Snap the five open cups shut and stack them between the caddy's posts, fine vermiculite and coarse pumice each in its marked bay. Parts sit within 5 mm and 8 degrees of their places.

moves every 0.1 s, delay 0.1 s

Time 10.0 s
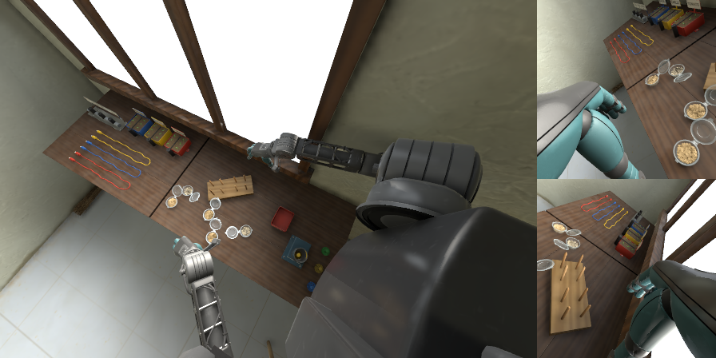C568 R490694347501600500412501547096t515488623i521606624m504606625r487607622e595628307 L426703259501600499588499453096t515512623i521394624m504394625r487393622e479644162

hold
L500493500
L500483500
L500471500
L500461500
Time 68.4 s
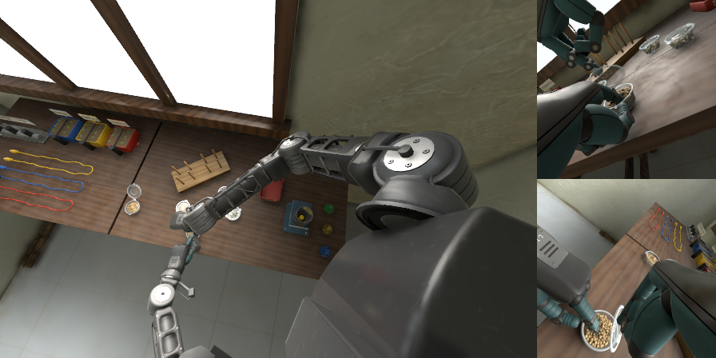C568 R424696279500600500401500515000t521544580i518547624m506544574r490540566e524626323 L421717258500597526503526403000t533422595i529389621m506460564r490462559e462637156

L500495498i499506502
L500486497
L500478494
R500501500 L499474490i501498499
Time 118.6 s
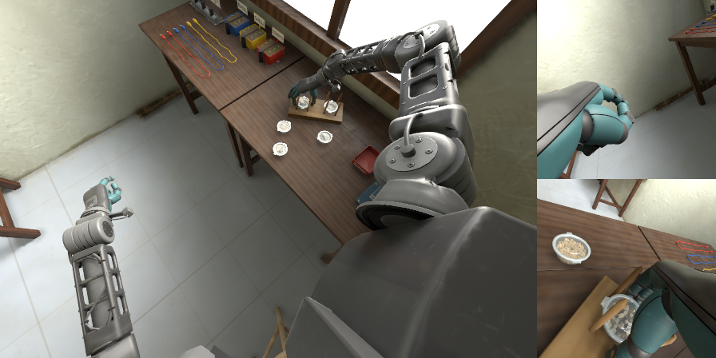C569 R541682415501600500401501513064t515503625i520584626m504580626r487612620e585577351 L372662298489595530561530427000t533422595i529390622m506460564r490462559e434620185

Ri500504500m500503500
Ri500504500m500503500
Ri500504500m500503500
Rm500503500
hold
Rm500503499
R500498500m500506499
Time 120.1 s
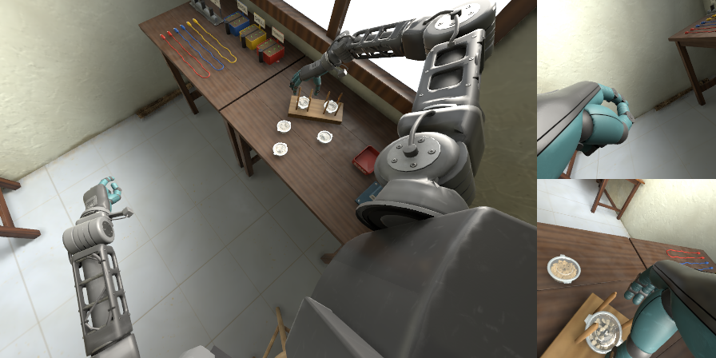C569 R541664415501600500401501513075t514502625i521591626m504592625r487612620e592567348 L372662298489595530561530427000t533422595i529390622m506460564r490462559e434620185

R495473494500486500500
R491478490500476501500
R490486488500471500500
R490491487500469500500
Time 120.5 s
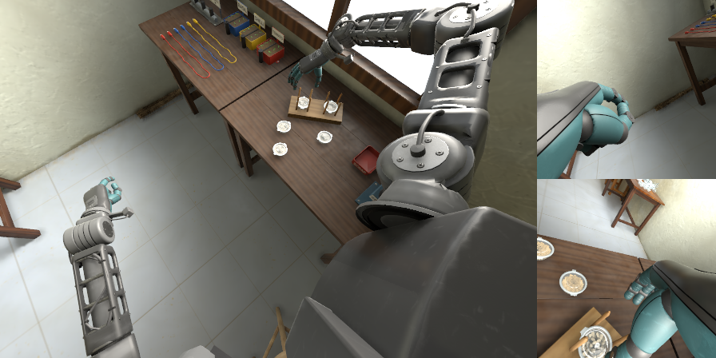C569 R538654412500600500401500488075t514502625i521591626m504592625r487612620e594565346 L372663298489595530561530427000t533422595i529390622m506460564r490462559e434620185

R489496486499468500500
R489499486499468500500
R489502486500468500500
R489503487500468500500
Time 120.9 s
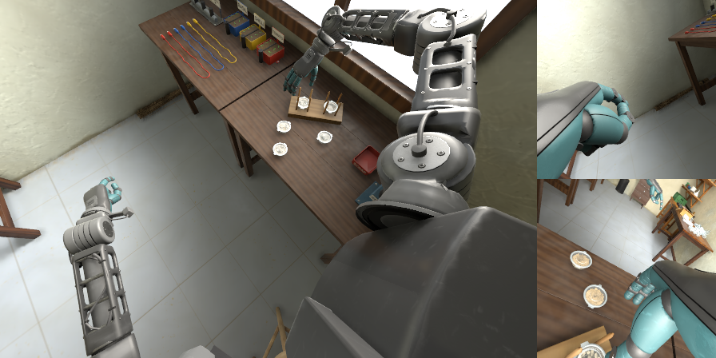C569 R534652407500600500416500445075t514502625i521591626m504592625r487612620e588569350 L372663298489595530561530427000t533422595i529390622m506460564r490462559e434620185

R489504487500469500500
R489506486500469500500
R489508486500468500500
R489509486501468500500
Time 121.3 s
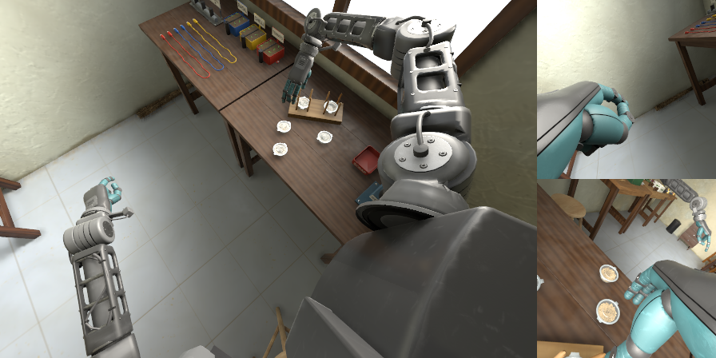C569 R529655401500600500450500414075t514502625i521591626m504592625r487612620e580575353 L372663298489595530561530427000t533422595i529390622m506460564r490462559e434620185

R489510486501469500500
R489511486500469499500
R489513486500468499500
R489515486500468500500
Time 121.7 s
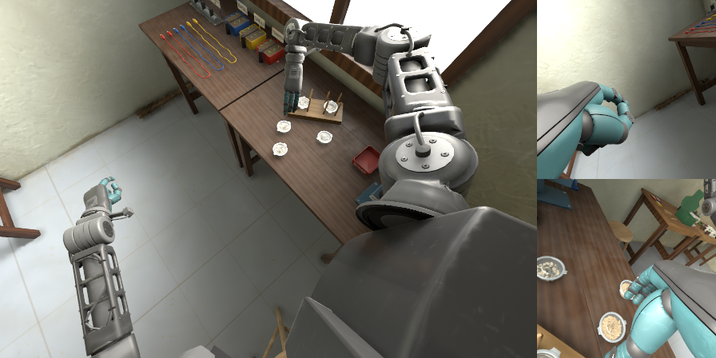C569 R525659395500600500493500400075t514502625i521591626m504592625r487612620e572580354 L372663298489595530561530427000t533422595i529390622m506460564r490462559e434620185

R489517486500468500500
R489519486500469500500
R489523486501469500500e484507501
R490527487501471500500e485507500
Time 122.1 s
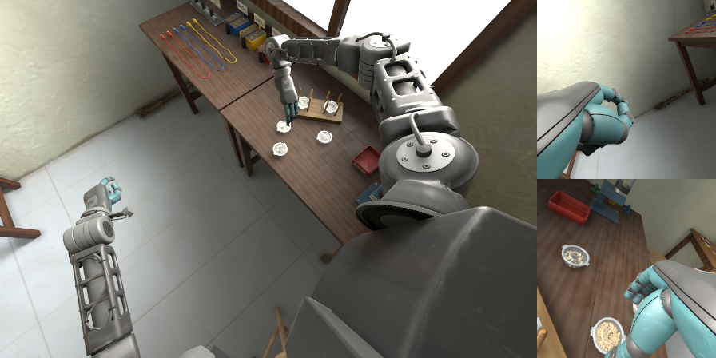C569 R520666389500600500539500408075t514502625i521591626m504592625r487612620e565584355 L372663298489595530561530427000t533422595i529390622m506460564r490462559e434620185

R491524490500477500500
R494519493500484500500
R498510496500491500500
R500504498
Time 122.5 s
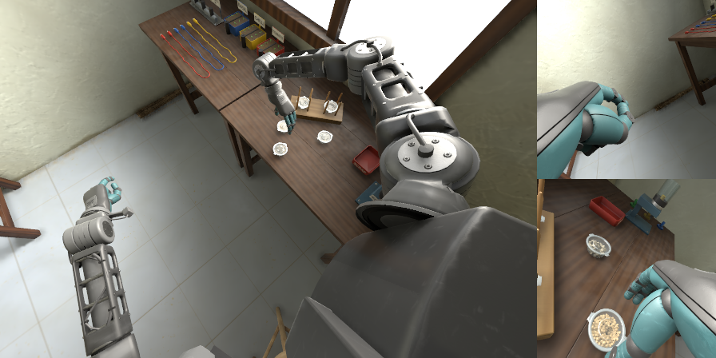C569 R517675386500600500565500424075t514502625i521591626m504592625r487612620e559587355 L372662298489595530561530427000t533422595i529390622m506460564r490462559e434620185

hold
R500500501
hold
hold
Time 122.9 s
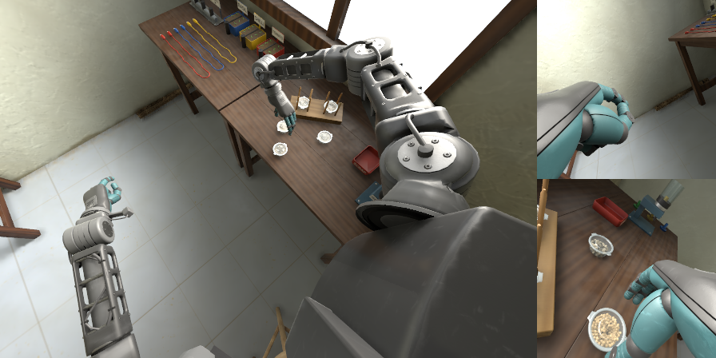C569 R517676385500600500566500425075t514502625i521591626m504592625r487612620e559587355 L372662298489595530561530427000t533422595i529390622m506460564r490462559e434620185

R501508500
R502516499501500500500
R502521499
R501521499
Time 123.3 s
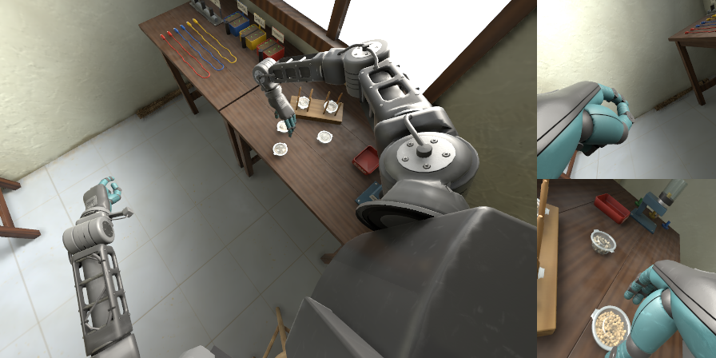C569 R517680385500600500566500425075t514502625i521591626m504592625r487612620e558588355 L372662298489595530561530427000t533422595i529390622m506460564r490462559e434620185

R500520500
R500517500
R500510500
R500504500
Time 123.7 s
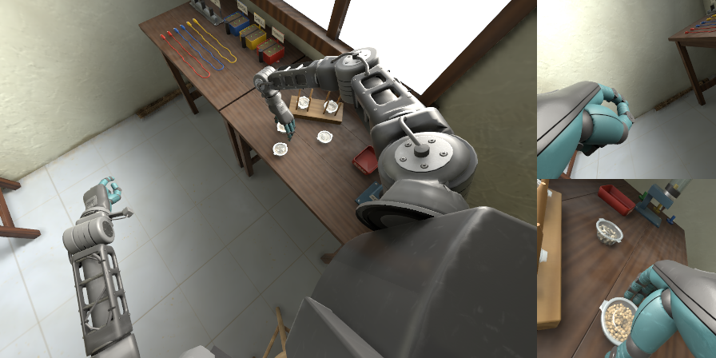C569 R518688385500600500566500425075t514502625i521591626m504592625r487612620e554592354 L372662298489595530561530427000t533422595i529390622m506460564r490462559e434620185

hold
hold
Rt501507500i501495500m500496499
Rm500496499
Rt501506500m500496500
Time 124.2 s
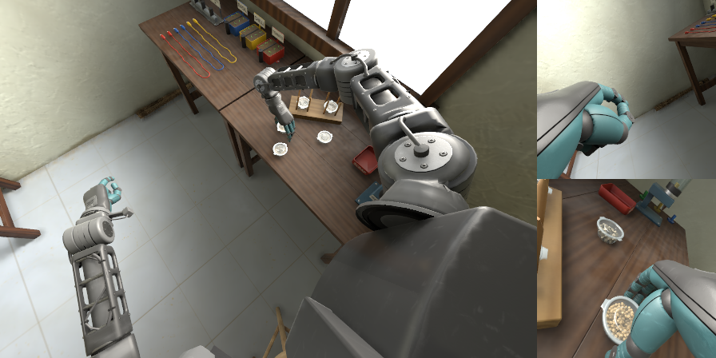C569 R518688385500600501566500425070t515505625i521589626m504590625r487612620e554593353 L372662298489595530561530427000t533422595i529390622m506460564r490462559e434620185

Rt501505500i500496500m500497500
Rt501504500i500496500
Rt501504500i500496500m500497500
Rt501503500i500496500
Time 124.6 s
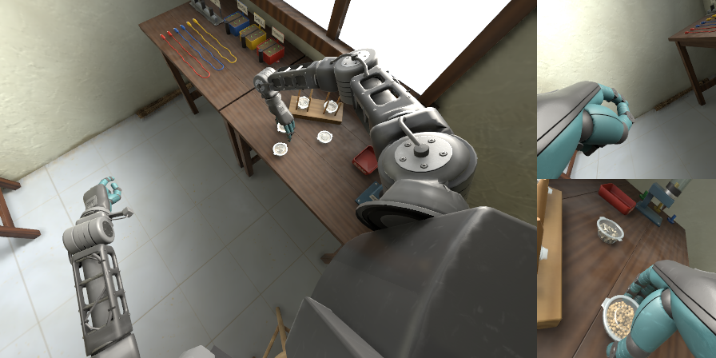C569 R518688385500600501566501425059t516511625i521584626m504586625r487612620e554593353 L372662298489595530561530427000t533422595i529390622m506460564r490462559e434620185

Ri500496500m500498501
Rt500502500i500496500m500497501
Rt500501500i499496500
Ri499496500m500496500
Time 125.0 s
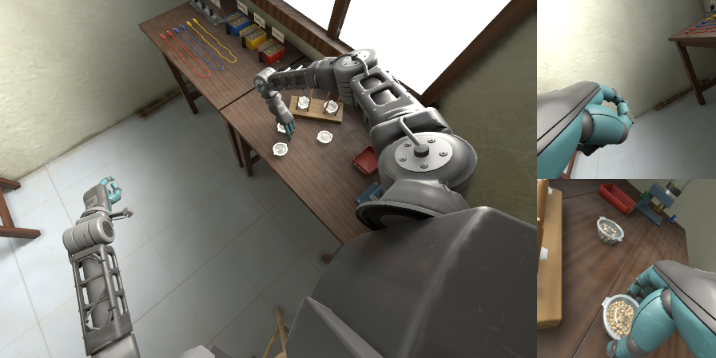C569 R518688385500600501566501425055t516512625i522580626m504583626r487612620e554593353 L372662298489595530561530427000t533422595i529390622m506460564r490462559e434620185

Rm500496500
R500499500i500498500m500496500
R500491500m500496500
R500483500m500496500
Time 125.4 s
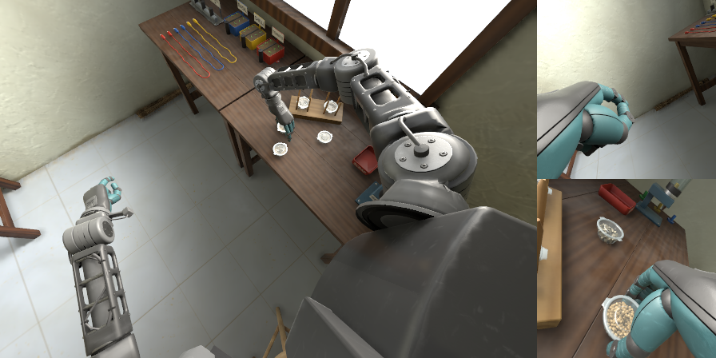C569 R518688385500600501566500425052t516511625i521579626m504578626r487612620e554593353 L372662298489595530561530427000t533422595i529390622m506460564r490462559e434620185

R500479501
R500480501
R500488500
R500496500
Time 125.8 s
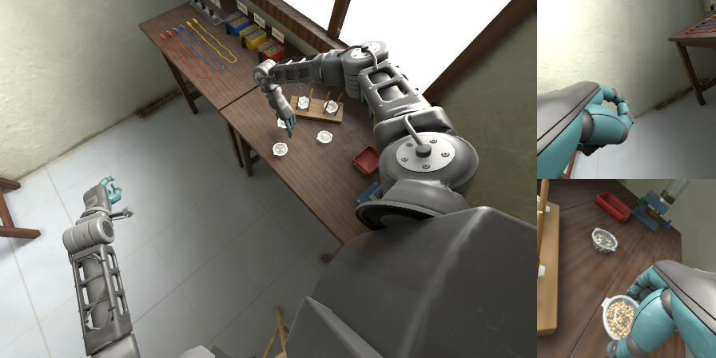C569 R517680386500600501566501425051t516511625i521579626m504575626r487612620e558589354 L372662298489595530561530427000t533422595i529390622m506460564r490462559e434620185

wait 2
R500500500
R501499500500501500500
R505492502500506500500
R510484504500512500500
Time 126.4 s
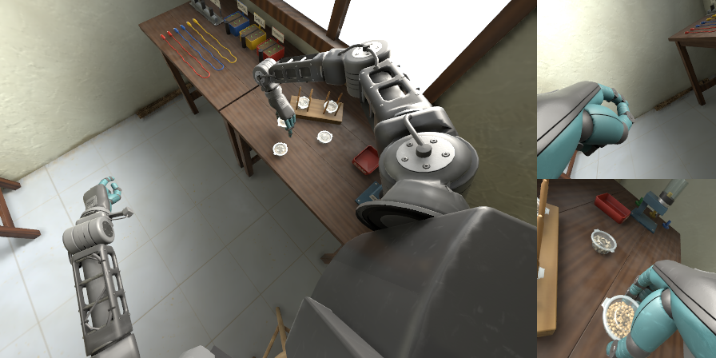C569 R518679385500600501565500424051t516511625i521579626m504575626r487612620e558588355 L372662298489595530561530427000t533422595i529390622m506460564r490462559e434620185

R517477508500519500500
R521474509499525500500
R522475510499527500500
R522478509499528500500
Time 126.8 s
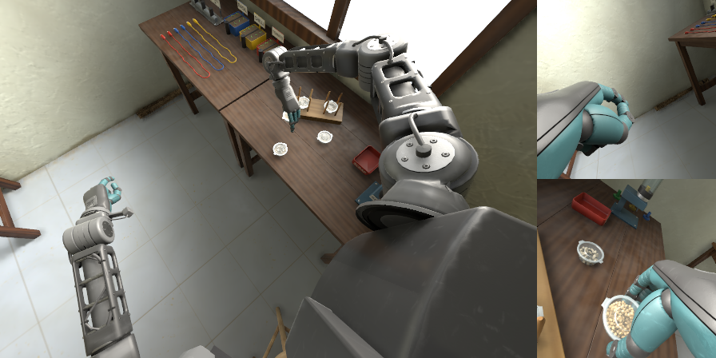C569 R524671388500600501544501410051t516511625i521579626m504575626r487612620e566584355 L372662298489595530561530427000t533422595i529390622m506460564r490462559e434620185

R522482509500528500500
R523484510500528500500
R523485510499527500500
R522486510499527500500
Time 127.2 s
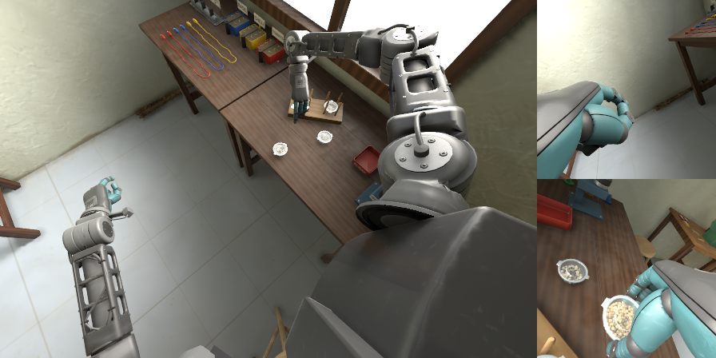C569 R533663392500600501505501400051t516511625i521579626m504575626r487612620e576578353 L372662298489595530561530427000t533422595i529390622m506460564r490462559e434620185

R522488509500527500500
R522489509500528500500
R523490509500528500500
R522491510500527500500
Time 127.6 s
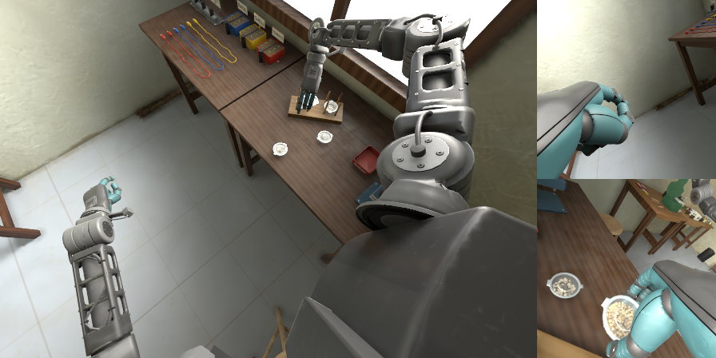C569 R542657396500600500466500406051t516511625i521579626m504575626r487612620e585572351 L372662298489595530561530427000t533422595i529390622m506460564r490462559e434620185

R522492510500527501500
R522493509499527501500
R523494509499528500500
R523495509500528500500e518486489
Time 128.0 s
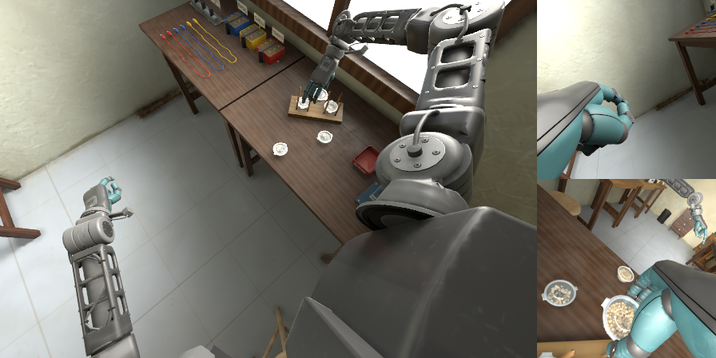C569 R551653399500600500432500427051t516511625i521579626m504575626r487612620e593565347 L372662298489595530561530427000t533422595i529390622m506460564r490462559e434620185

R522496509500527500500e518489488
R522497509500527500500
R522499509500527500500
R522501510500528500500
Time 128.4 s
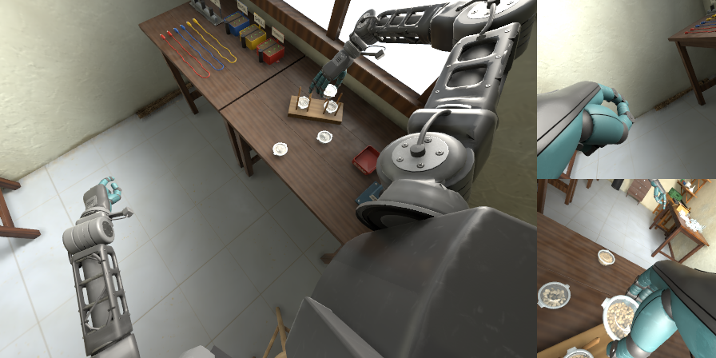C569 R561652403500600500408500460051t516511625i521579626m504575626r487612620e600560343 L372662298489595530561530427000t533422595i529390622m506460564r490462559e434620185

R521506509500527500500
R521510509500526500500
R518511507500522500500
R513509505500516500500
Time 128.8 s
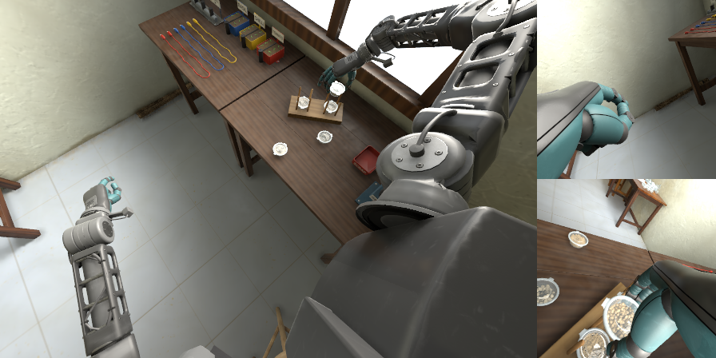C569 R570654407500600500400500498051t516511625i521579626m504575626r487612620e604556339 L372662298489595530561530427000t533422595i529390622m506460564r490462559e434620185

R507505503500509500500
hold
hold
hold
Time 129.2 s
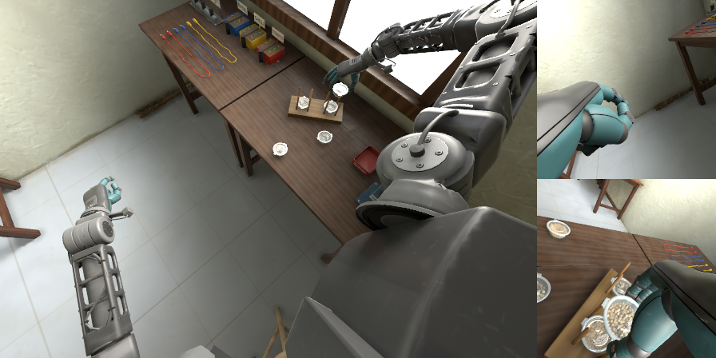C569 R574656408500600499401500514051t516511625i521579626m504575626r487612620e605556338 L372662298489595530561530427000t533422595i529390622m506460564r490462559e434620185

hold
hold
R499500500
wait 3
R498504500500498500500
R496509500500497500500
R495514500
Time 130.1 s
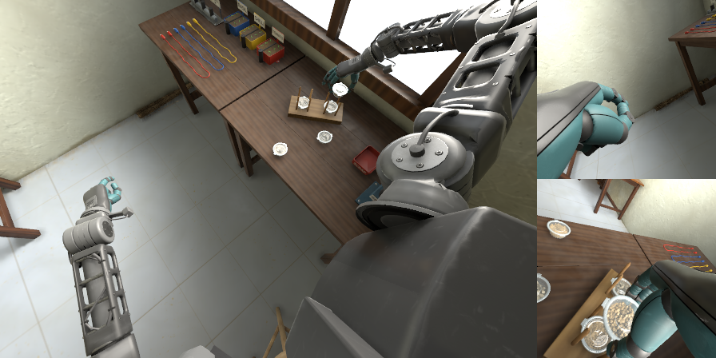C569 R573657408500600500401500513051t516511625i521579626m504575626r487612620e605556338 L372662298489595530561530427000t533422595i529390622m506460564r490462559e434620185

R497517500500498500500
R499520500
R500521500
R500521500
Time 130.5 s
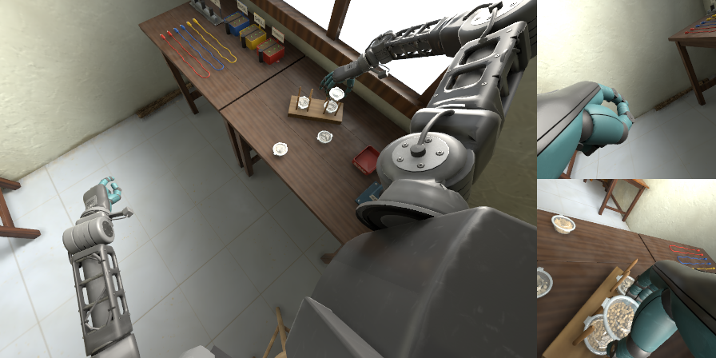C569 R572664409500600499400500510051t516511625i521579626m504575626r487612620e602560341 L372662298489595530561530427000t533422595i529390622m506460564r490462559e434620185

R500521499
R500521500
R500519500
R500511500
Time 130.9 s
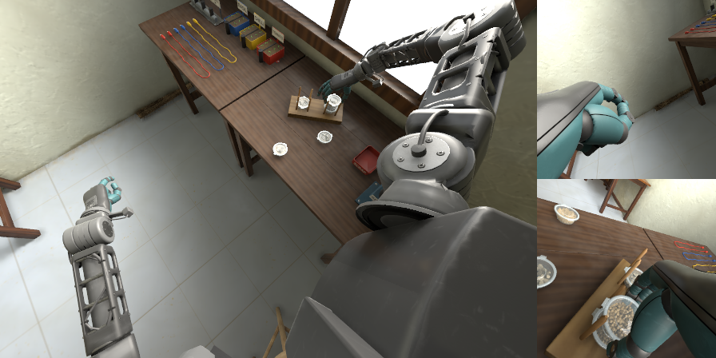C569 R572672408500600499400500510051t516511625i521579626m504575626r487612620e598565344 L372662298489595530561530427000t533422595i529390622m506460564r490462559e434620185

R500504500
hold
hold
hold
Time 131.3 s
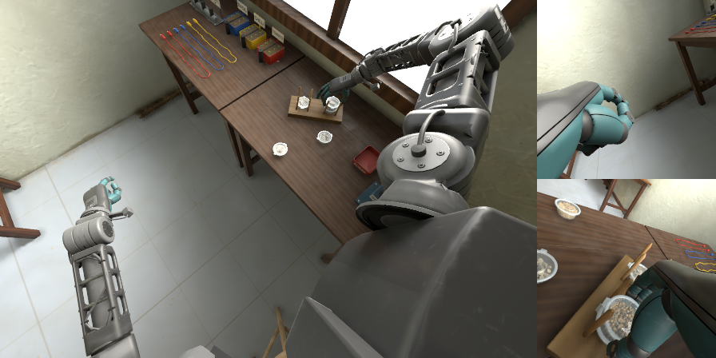C569 R572675409500600500400500510050t516512625i521579626m504575626r487612620e596567345 L372662298489595530561530427000t533422595i529390622m506460564r490462559e434620185

hold
hold
hold
hold
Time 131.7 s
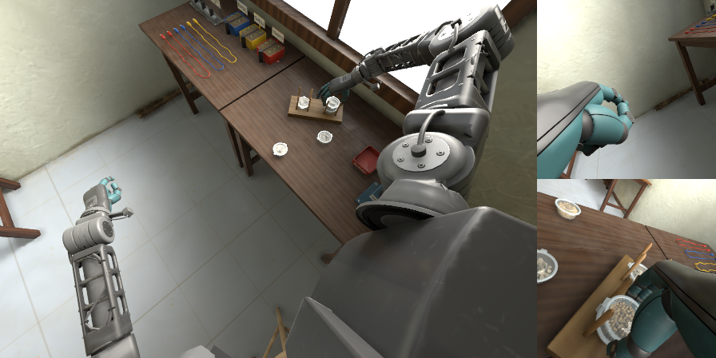C569 R572675409500600500400500510050t516512625i521579626m504575626r487612620e596567345 L372662298489595530561530427000t533422595i529390622m506460564r490462559e434620185

hold
hold
hold
hold
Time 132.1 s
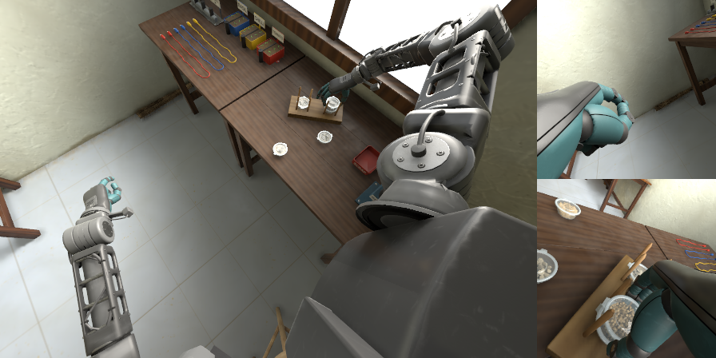C569 R572675409500600500400500510050t516512625i521579626m504575626r487612620e596567345 L372662298489595530561530427000t533422595i529390622m506460564r490462559e434620185

hold
hold
hold
hold
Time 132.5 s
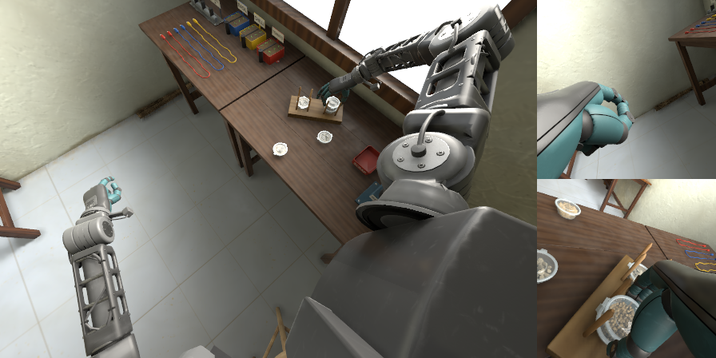C569 R572675409500600500400500510050t516512625i521579626m504575626r487612620e596567345 L372662298489595530561530427000t533422595i529390622m506460564r490462559e434620185

hold
hold
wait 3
Rt499494500i500504500m500504500
Rt498492500i499504500
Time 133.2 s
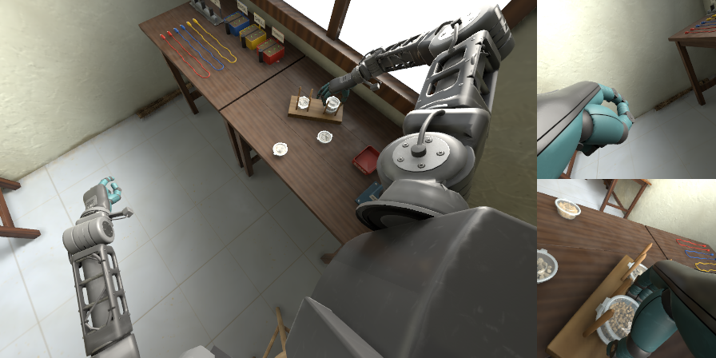C569 R572675409500600500400500510050t516512625i521579626m504575626r487612620e596567345 L372662298489595530561530427000t533422595i529390622m506460564r490462559e434620185

Rt498492500i499505500
Rt499494500i500504500m500504501
Rt500497500i501504500m500504501
Ri501504500m500504500
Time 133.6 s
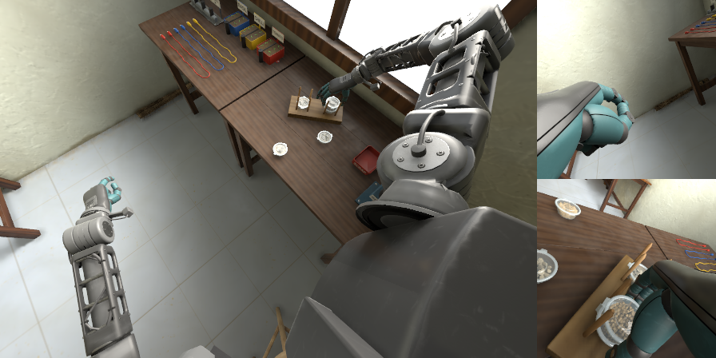C569 R572675409500600500400500510063t514503625i520584626m504579626r487612620e596567345 L372662298489595530561530427000t533422595i529390622m506460564r490462559e434620185

Ri500504500
Ri500504500m500503500
Ri500504500m500503500
Rm500503500
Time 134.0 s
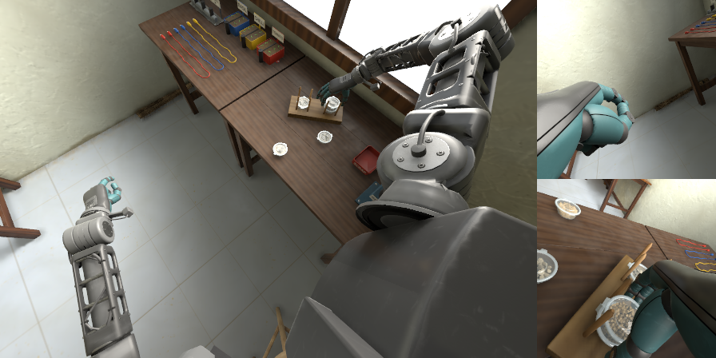C569 R572675409500600500400500510069t515502625i521589626m504583626r487612620e596567345 L372662298489595530561530427000t533422595i529390622m506460564r490462559e434620185

Rt500500499i500502499m500503499
Rm500503499
Rm500503500
Rm500504500
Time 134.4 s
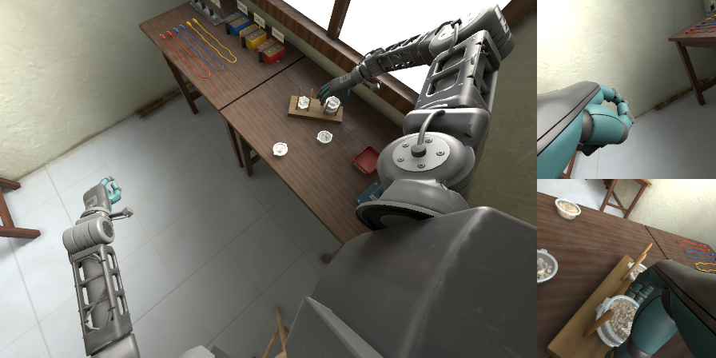C569 R572675409500600500400500510073t515502624i521592625m504587626r487612620e596567345 L372662298489595530561530427000t533422595i529390622m506460564r490462559e434620185

Rm500504500
hold
hold
hold
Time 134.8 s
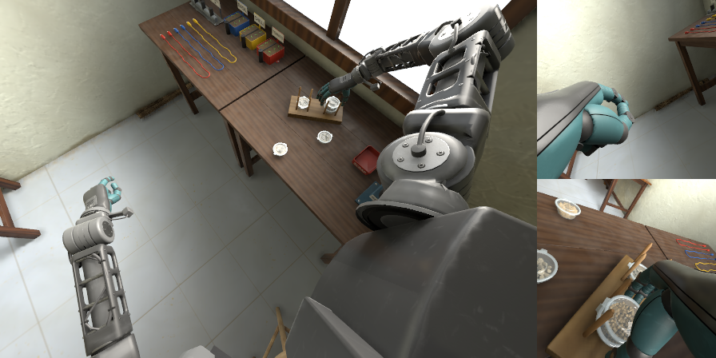C569 R572675409500600500400500510075t515502624i521592625m504592626r487612620e596567345 L372662298489595530561530427000t533422595i529390622m506460564r490462559e434620185

hold
hold
hold
hold
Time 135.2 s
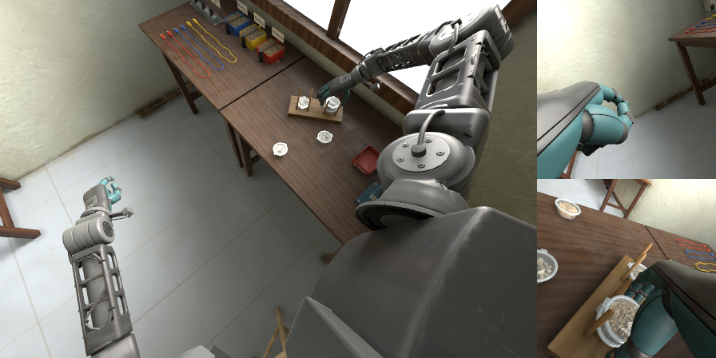C569 R572675409500600500400500510075t514502624i521592625m504592625r487612620e596567345 L372662298489595530561530427000t533422595i529390622m506460564r490462559e434620185

hold
hold
hold
hold
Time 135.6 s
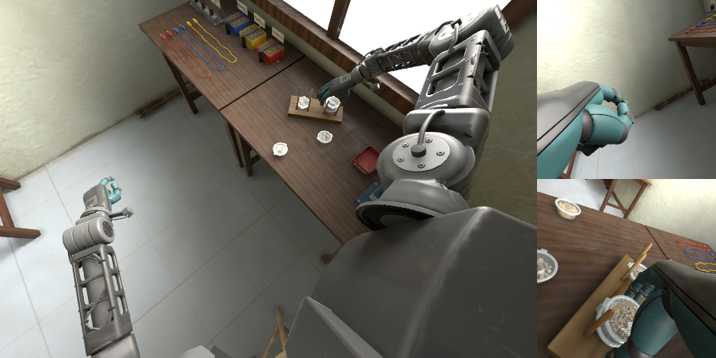C569 R572675409500600500400500510075t514502624i521592625m504592625r487612620e596567345 L372662298489595530561530427000t533422595i529390622m506460564r490462559e434620185

R500491500
R500481500
R501474501
R500472500e515487489
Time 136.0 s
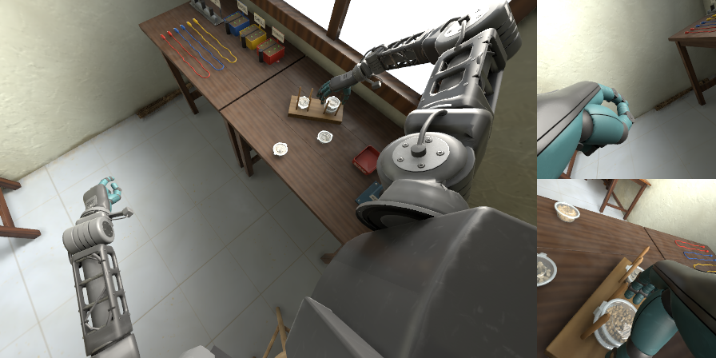C569 R572672409500600500400500510075t514502624i521592625m504592625r487612620e598565344 L372662298489595530561530427000t533422595i529390622m506460564r490462559e434620185

R499471499500501500500
R495472496500502500500
R484479485500505500500
R471487474500509500500
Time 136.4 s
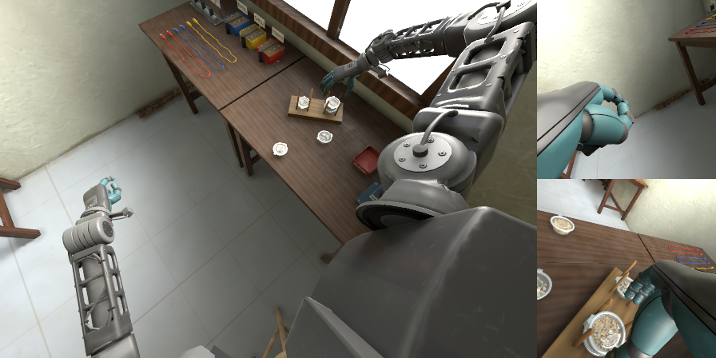C569 R571660408500600500401500511075t514502624i521592625m504592625r487612620e604558339 L372662298489595530561530427000t533422595i529390622m506460564r490462559e434620185

R463496466500511500500
R461502465500512501500
R460506465500512501500
R461508465500512501500
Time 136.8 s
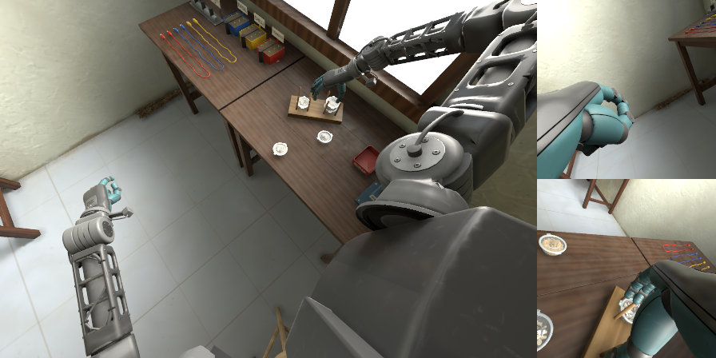C569 R557657396501600500403500526075t514502624i521592625m504592625r487612620e608549333 L372662298489595530561530427000t533422595i529390622m506460564r490462559e434620185

R462509465500512500500
R462510466499512500500
R462512466499511500500
R462513466500511501500
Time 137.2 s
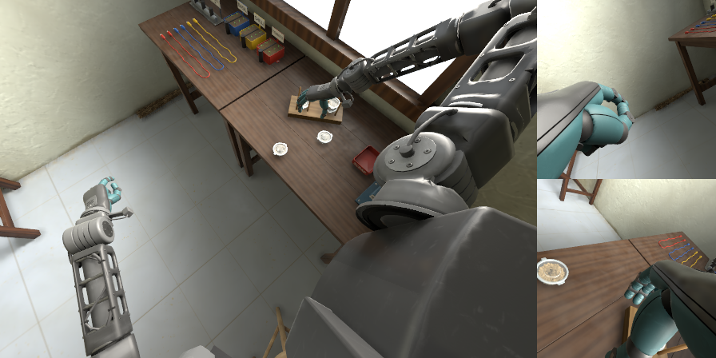C569 R541661382501600500409501542075t514502624i521592625m504592625r487612620e605544335 L372662298489595530561530427000t533422595i529390622m506460564r490462559e434620185

R463515467500512501500
R463516467500512500500e482516518
R464518468500511500500e481523519
R466520470500510500500
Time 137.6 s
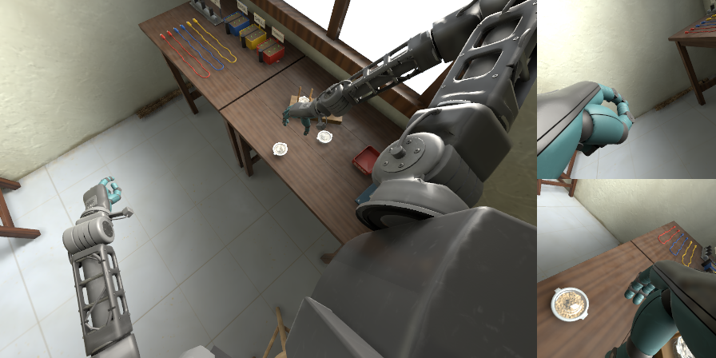C569 R525667368500600500418500557075t514502624i521592625m504592625r487612620e598548341 L372662298489595530561530427000t533422595i529390622m506460564r490462559e434620185

R473519476500508500500
R481515483500506500500
R490508492
R496503498501501500500
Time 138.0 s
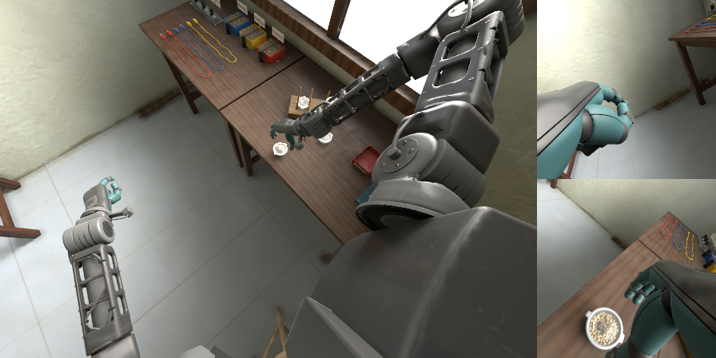C569 R513675358500600500426500567075t515502624i521592625m504592625r487612620e593560347 L372662298489595530561530427000t533422595i529390622m506460564r490462559e434620185

R500500500
hold
R500501500
R501509502
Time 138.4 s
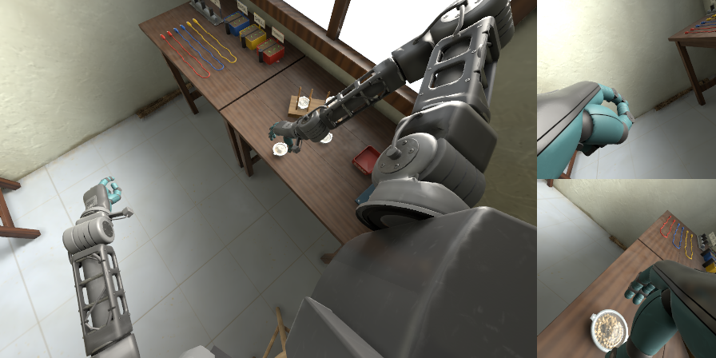C569 R512676357500600500426500567075t515502624i521592625m504592625r487612620e592562347 L372662298489595530561530427000t533422595i529390622m506460564r490462559e434620185

R501517503499499501500
R501521502
R500521501
R500520501
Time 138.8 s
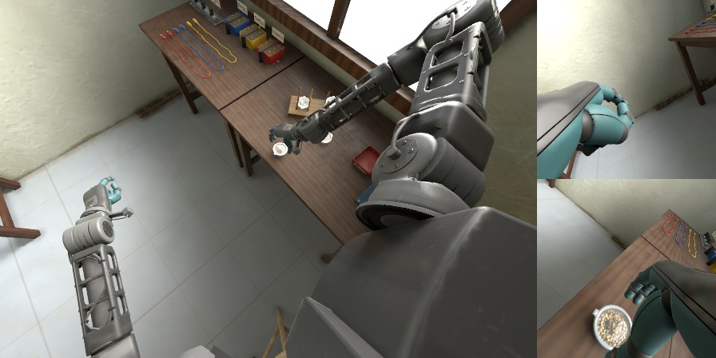C569 R513682358499600500425500567075t515502624i521592625m504592625r487612620e591566348 L372662298489595530561530427000t533422595i529390622m506460564r490462559e434620185

R500517500
R500510500
R500504500
hold
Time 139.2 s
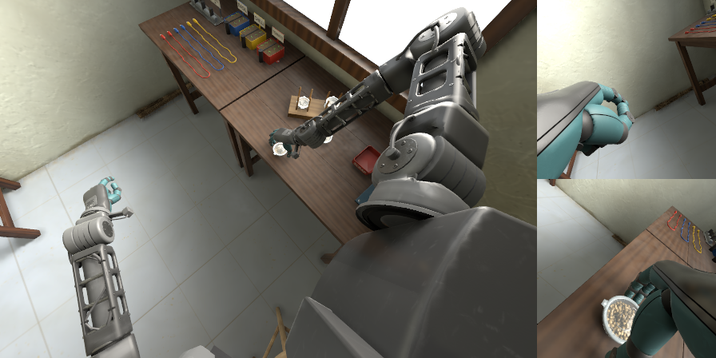C569 R513688358500600500425500567075t515502624i521592625m504592625r487612620e589571349 L372662298489595530561530427000t533422595i529390622m506460564r490462559e434620185

hold
Rt501507501i500496501m500496500
Rt501509501
Rt501509501i501495501m500496500
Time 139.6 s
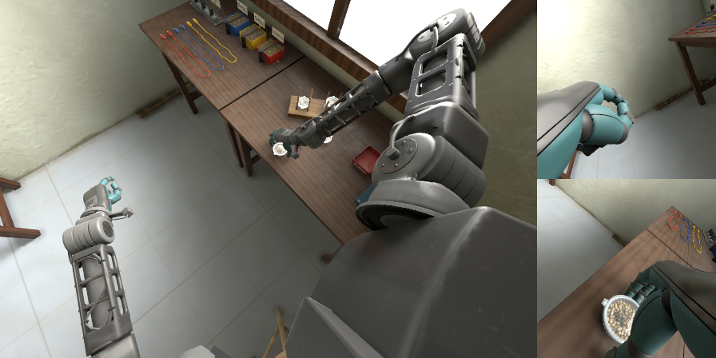C569 R513689358500600500425500567071t515505624i521590626m504590625r487612620e589571349 L372662298489595530561530427000t533422595i529390622m506460564r490462559e434620185

Ri501495500m500496500
Rt501503500i500495500m500496500
Ri500496500m500496500
Ri500496500m500496500
